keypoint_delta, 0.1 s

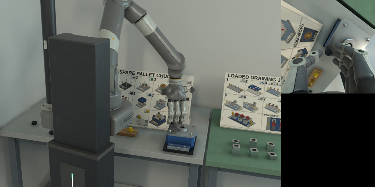R 182 719 1657, 1 100 -3, 22 -3 -98, 34, tips 0 -30 176, 30 28 178, 0 28 178, -30 27 178. Base. Camera 1575, 1 34 94, 100 -3 0

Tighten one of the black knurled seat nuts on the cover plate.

R497500498477500493530500510t500500500i500500500m500500500r500500501 B500500500
